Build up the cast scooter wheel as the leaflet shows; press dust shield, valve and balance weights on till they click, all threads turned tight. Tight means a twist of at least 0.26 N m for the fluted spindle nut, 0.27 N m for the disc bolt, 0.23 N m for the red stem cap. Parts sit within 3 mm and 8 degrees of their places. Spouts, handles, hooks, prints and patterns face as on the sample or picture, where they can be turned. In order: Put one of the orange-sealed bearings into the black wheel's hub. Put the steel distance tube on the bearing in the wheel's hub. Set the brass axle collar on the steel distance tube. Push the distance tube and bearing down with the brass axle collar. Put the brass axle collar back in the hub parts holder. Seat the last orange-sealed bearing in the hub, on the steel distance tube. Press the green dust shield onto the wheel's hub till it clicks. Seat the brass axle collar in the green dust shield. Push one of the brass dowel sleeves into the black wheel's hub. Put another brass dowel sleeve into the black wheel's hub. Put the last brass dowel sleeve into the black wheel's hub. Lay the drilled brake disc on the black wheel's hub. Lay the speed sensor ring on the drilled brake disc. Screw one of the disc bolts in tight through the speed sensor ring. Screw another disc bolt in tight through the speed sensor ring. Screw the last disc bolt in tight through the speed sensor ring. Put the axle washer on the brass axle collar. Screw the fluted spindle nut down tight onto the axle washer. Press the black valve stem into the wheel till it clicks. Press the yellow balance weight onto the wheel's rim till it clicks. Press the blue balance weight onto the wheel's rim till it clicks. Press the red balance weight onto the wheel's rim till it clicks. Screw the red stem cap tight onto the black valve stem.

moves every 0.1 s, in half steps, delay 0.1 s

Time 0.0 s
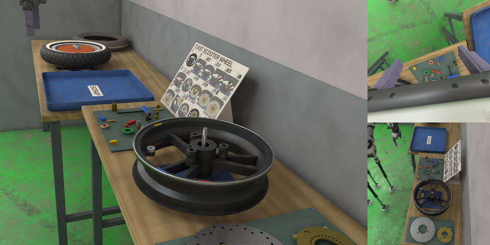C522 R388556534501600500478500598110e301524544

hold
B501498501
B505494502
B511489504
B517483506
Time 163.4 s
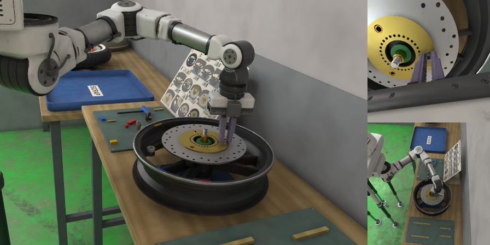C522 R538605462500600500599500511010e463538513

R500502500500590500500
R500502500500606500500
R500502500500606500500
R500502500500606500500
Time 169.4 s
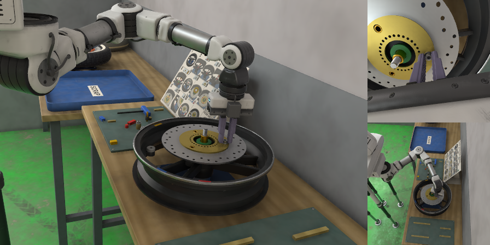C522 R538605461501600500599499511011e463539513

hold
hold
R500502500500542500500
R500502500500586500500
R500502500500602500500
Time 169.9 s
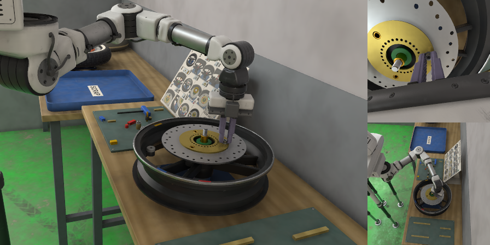C522 R538605461501600500598500480010e463540514

R500502500500602500500
R500502500500602500500
R500502500500604500500
R500502500500604500500
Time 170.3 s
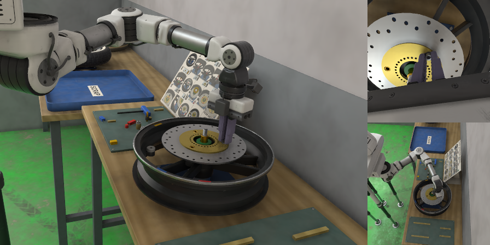C522 R537605461501600500556500417010e463543514

R500502500500602500500
R500502500500602500500
R500502500500602500500
R500502500500602500500
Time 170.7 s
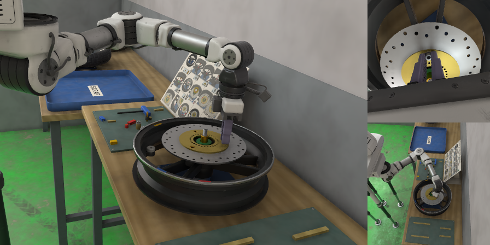C522 R537605462500600500482500402010e463545514

R500502500500602500500e502516501
R500502500500602500500
R500502500500602500500
R500502500500602500500
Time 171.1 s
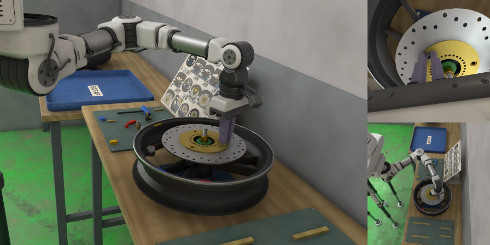C522 R537605462500600500419500442010e464548515

R502502501500602500500
R502502501500602500500
R502504501500598500500
R500510500500574500500
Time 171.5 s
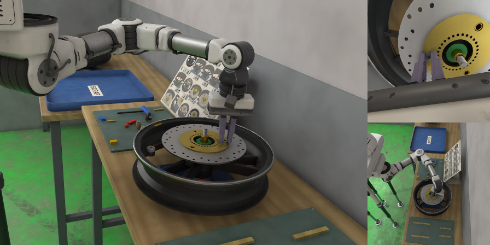C522 R538605462500600500401500513010e464549515

R500520500500550500500
R502528501500540500500
R502536501500536500500
R502538501500530500500
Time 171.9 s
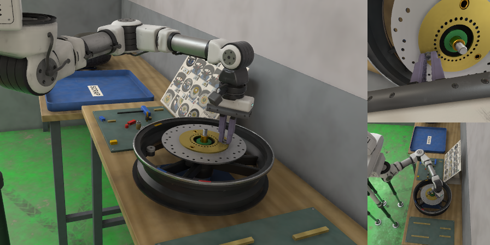C522 R538605462501600500411501545010e464550515

R500538500499526502500
R500538500501526503500
R500538500501524503500
R502538501499518502500
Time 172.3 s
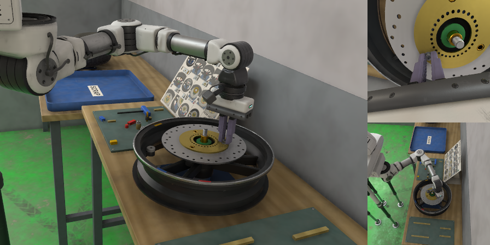C522 R538605462502600501420501561010e464550515

R502538501499514502500
R502538501499512502500
R502538501499510502500
R502538501499510502500
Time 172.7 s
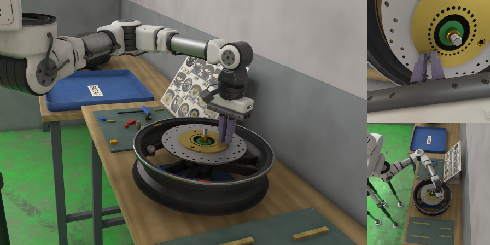C522 R538606462502600500425501567011e464550515

R504504501500498500500
hold
R504506501500496500500
hold
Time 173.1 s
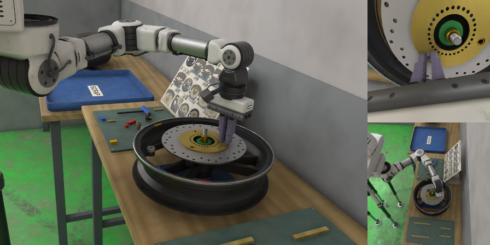C522 R538605462501600500425501566011e464550515

hold
R504506501500504500500
R504506501501506498510
R504506501501506498500
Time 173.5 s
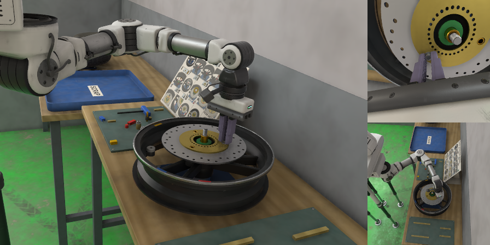C522 R538605462501600500426500568011e464550515

hold
hold
hold
hold
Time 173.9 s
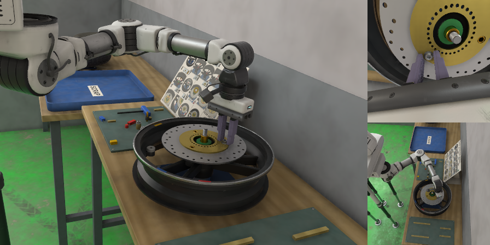C522 R538606462501600500427501569021e464550515

hold
hold
R500488500
R500470500
R497446503500498500500
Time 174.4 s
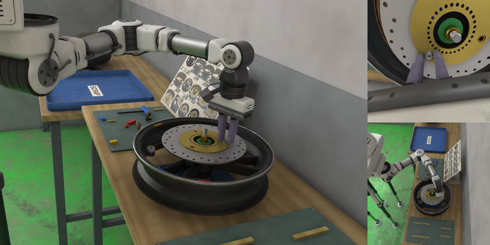C522 R538603462501600500427501569021e464549515

R492432510500492500503
R468450533500474500500
R445478560500456500500
R433500575500446500500
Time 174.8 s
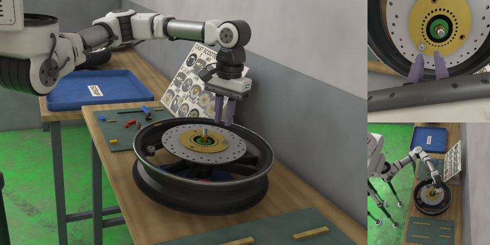C522 R531593469502600501416501554021e455543518

R430512576499442502500
R431518574499442502500
R430518576499442502500
R430518576500444500500e402514516
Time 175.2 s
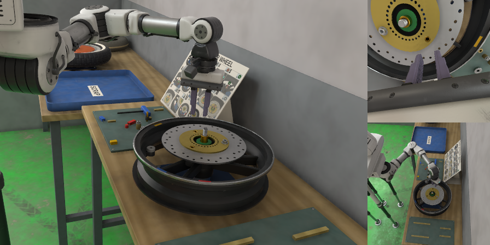C522 R516596486501600501401501513024e434544524

R430518576500444500500
R430518576500442500500
R430516576499442502500
R430516576499444502500
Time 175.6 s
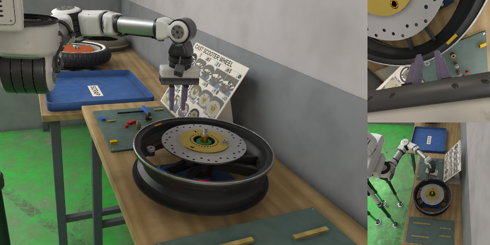C522 R500600502501600501405501470024e412546525

R432518577500444500500
R433520575500444500500
R434524573500444500500
R438542566500450500500
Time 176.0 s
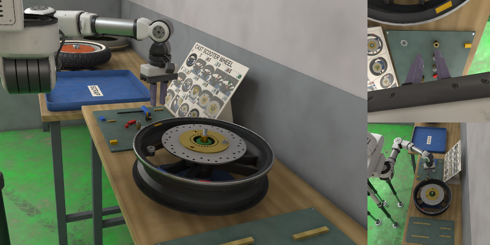C522 R485604519501600500426501433024e394548521

R448562557500458500500
R465574540500470500500
R481576521500484500500
R493558508502494501500e497532501
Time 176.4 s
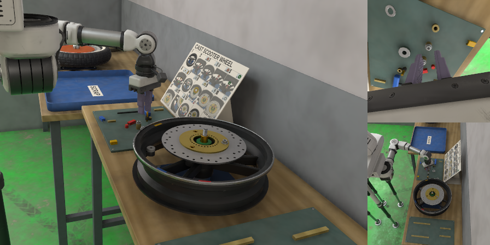C522 R477619528501600500444501417024e386555519

R499536504
R500518500
hold
hold
